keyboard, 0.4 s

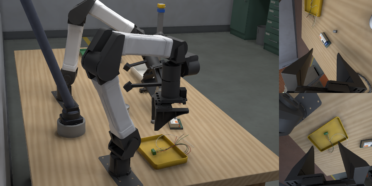R 74 556 1133, 2 100 -1, -8 1 100, 75. L 88 569 1443, 43 68 -59, -35 73 59, 75. Camera 1528, 2 38 93, 100 -4 0

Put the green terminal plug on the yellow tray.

esc
